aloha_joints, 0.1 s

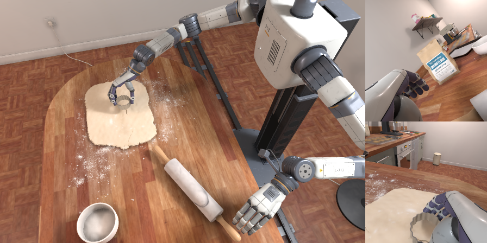R joints 60 27 -60 75 46 -46 59, 735 -81 68, 14 50 -85, 99 -11 10, 57, tips 14 9 125, 21 81 125, 4 83 126, -13 78 121, -28 79 109. L joints -45 52 43 128 14 -43 54, 441 537 131, 52 24 -82, -74 -34 -57, 62, tips 15 -8 124, 21 -85 125, 4 -85 125, -13 -85 122, -28 -88 109. Torso joints 746. Camera 674 707 949, -15 -56 -81, -96 27 -1
[-0.788, 0.908, 0.755, 2.243, 0.237, -0.758, 0.935, 0.65, 0.015, -0.008, 0.124, 0.021, -0.085, 0.125, 0.004, -0.085, 0.125, -0.013, -0.085, 0.122, -0.028, -0.088, 0.109, 1.047, 0.478, -1.048, 1.306, 0.799, -0.808, 1.038, 0.60, 0.014, 0.009, 0.125, 0.021, 0.081, 0.125, 0.004, 0.083, 0.126, -0.013, 0.078, 0.121, -0.028, 0.079, 0.109, 0.746]

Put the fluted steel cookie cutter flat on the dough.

[-0.790, 0.906, 0.757, 2.244, 0.238, -0.757, 0.934, 0.65, 0.015, -0.008, 0.124, 0.021, -0.084, 0.125, 0.004, -0.086, 0.125, -0.013, -0.085, 0.122, -0.027, -0.088, 0.109, 1.071, 0.412, -1.060, 1.127, 0.916, -0.722, 0.864, 0.45, 0.013, 0.023, 0.124, 0.020, 0.073, 0.124, 0.004, 0.077, 0.124, -0.012, 0.076, 0.122, -0.028, 0.078, 0.109, 0.746]
